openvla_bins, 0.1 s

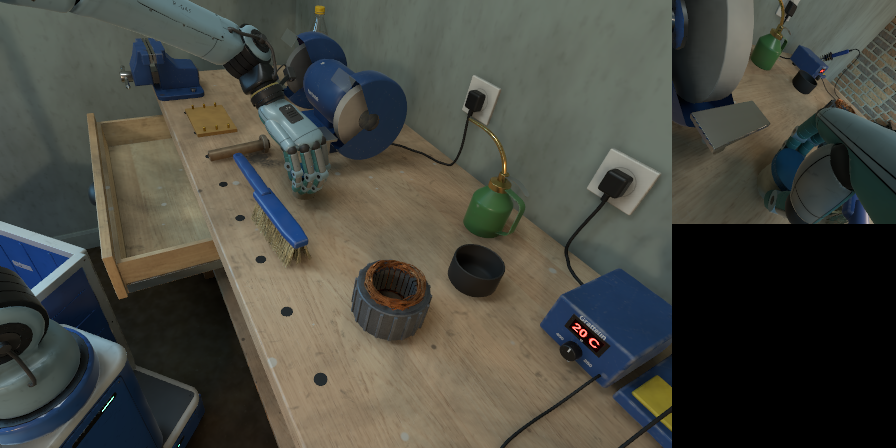R -66 -94 819, -3 80 61, 80 38 -47, 38, tips 18 28 148, 25 84 149, 4 83 149, -15 76 145, -33 79 130. Camera 1378, 9 -76 -64

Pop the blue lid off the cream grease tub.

129 117 119 128 128 128 52 128 128 128 128 128 128 128 128 128 128 128 128 128 128 128
